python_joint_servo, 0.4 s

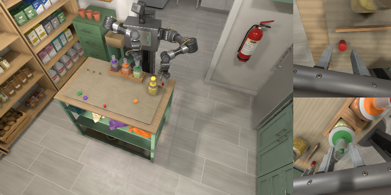R joints 129 -5 -105 97 -66 36 60, 432 43 211, 0 0 -100, -71 -71 0, 33. L joints 115 43 -120 117 -71 11 -42, 472 308 71, 0 0 -100, -40 -92 0, 42. Torso joints 685. Base. Camera 1609 432 1341, -58 -15 -80, -24 97 -1
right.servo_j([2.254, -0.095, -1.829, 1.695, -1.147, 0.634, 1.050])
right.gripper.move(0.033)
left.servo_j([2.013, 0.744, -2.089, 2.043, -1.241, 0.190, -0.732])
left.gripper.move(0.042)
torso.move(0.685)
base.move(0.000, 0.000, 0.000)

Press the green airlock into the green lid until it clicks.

right.servo_j([2.231, -0.097, -1.834, 1.705, -1.140, 0.606, 1.060])
right.gripper.move(0.024)
left.servo_j([2.012, 0.744, -2.090, 2.039, -1.241, 0.191, -0.735])
